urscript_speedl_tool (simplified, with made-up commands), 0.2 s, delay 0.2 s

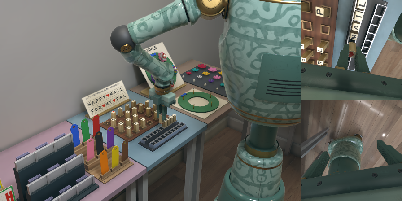R 634 838 1532, 0 100 0, 99 0 -10, 110. L 56 844 1376, 0 100 0, 75 0 -66, 15. Base. Camera 924, 0 49 87, 100 -1 0

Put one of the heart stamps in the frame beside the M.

right: speedl(in_tool([0.000, 0.000, 0.000, 0.00, 0.00, 0.00]), a=5)
right: rq_move(0)
left: speedl(in_tool([-0.001, 0.001, 0.075, 0.00, 0.00, 0.00]), a=5)
left: rq_move(255)
set_base([0.000, 0.000, 0.00])
